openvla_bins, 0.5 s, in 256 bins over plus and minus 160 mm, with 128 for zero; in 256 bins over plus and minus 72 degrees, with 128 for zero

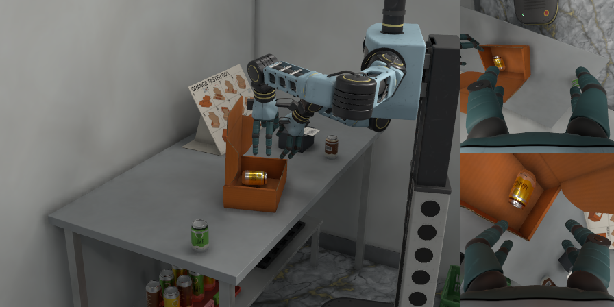R 177 -32 2084, -40 65 64, -36 -76 54, 86, tips 19 -51 131, 19 51 131, -19 51 131, -19 -51 131. L 103 -47 1701, 7 79 61, -22 60 -77, 112, tips 19 66 131, 19 -66 131, -19 -66 131, -19 66 131. Base. Camera 922, 0 -92 -38

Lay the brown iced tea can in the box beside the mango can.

219 141 177 183 75 103 196 128 128 128 128 128 128 128 128 128 128 128 128 128 128 128 128 128 128 255 128 128 128 128 128 128 128 128 128 128 128 128 128 128 128
